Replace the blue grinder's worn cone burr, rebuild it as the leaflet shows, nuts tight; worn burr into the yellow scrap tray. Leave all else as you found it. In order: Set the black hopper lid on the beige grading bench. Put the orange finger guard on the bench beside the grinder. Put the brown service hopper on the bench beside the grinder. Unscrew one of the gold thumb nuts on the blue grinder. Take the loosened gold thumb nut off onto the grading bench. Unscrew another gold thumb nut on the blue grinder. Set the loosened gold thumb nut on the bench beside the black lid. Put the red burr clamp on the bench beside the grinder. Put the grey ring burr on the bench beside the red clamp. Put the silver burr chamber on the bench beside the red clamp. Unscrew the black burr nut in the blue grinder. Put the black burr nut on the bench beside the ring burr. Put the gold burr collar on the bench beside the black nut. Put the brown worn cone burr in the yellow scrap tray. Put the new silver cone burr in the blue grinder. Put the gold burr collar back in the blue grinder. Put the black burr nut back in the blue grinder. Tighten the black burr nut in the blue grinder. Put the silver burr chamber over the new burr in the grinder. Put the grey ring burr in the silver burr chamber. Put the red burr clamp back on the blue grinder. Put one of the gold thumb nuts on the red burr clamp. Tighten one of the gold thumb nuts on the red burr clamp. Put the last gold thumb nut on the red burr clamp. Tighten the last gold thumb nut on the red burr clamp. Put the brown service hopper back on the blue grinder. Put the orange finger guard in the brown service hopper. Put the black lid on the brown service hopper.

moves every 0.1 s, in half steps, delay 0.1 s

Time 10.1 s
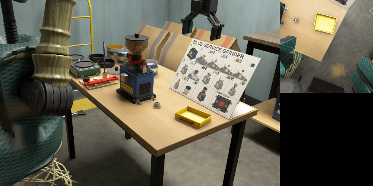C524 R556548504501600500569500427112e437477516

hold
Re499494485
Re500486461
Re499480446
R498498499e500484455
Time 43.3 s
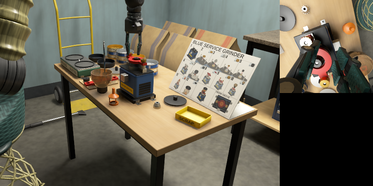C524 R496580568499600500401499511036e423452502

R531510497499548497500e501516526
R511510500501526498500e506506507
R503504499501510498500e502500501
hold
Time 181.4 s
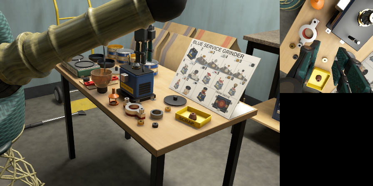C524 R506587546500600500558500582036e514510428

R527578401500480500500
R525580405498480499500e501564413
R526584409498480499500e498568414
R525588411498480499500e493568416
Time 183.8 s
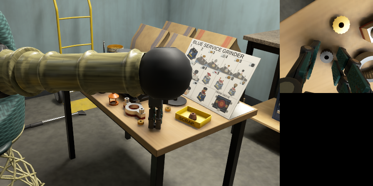C524 R518639500500600500518500598036e513542388

hold
hold
hold
hold
R498480499500498500500e496504492
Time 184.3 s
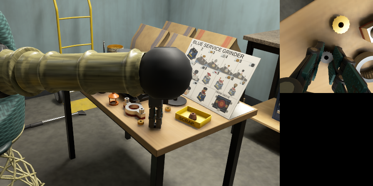C524 R518640501500600500518500598020e513542388

R497458503500490500500
R494430515500472500500
R490408533500454500500
R484398554498446499500e507452537
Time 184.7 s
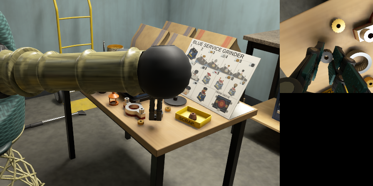C524 R518629503500600500503500600020e512541386

R480398570498446499500e512446558
R475406583500448500500e513442573
R473410590500450500500e511442583
R471418594500452500500e510444593
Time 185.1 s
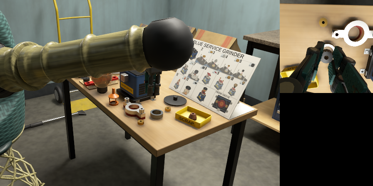C524 R513607518501600500463500593020e514529398

R472424598499454502500e507448595
R470428602499454502500e504452602
R469432606500454500500e500456603
R467438610502452501500e497462604
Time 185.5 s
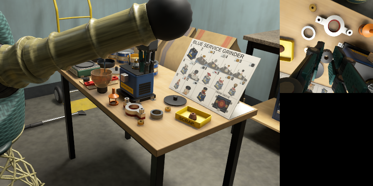C524 R507591540500600499433501575020e516517419

R465444611502450501500e495468605
R467450611503444499500e493478609
R469460612501438498500e491486610
R472478598500434500500e492498595
